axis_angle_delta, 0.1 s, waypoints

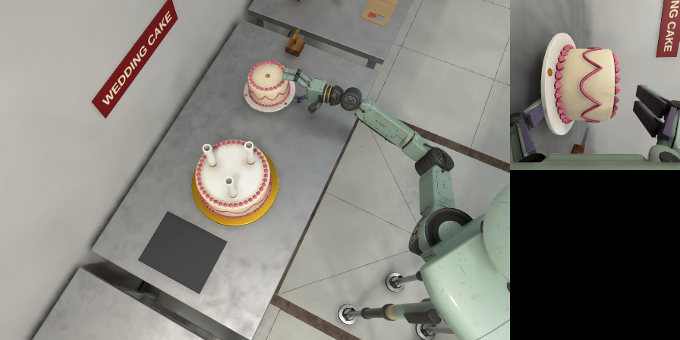R 947 22 881, 77 63 -12, 12 5 99, 120. Base. Camera 286 488 2097, 33 -15 -93, -51 -86 -4

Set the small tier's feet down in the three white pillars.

position: 0.0 0.0 0.0; rotation: -0.91 0.34 -0.24 0.3
base: 0.0 -0.1 0.0
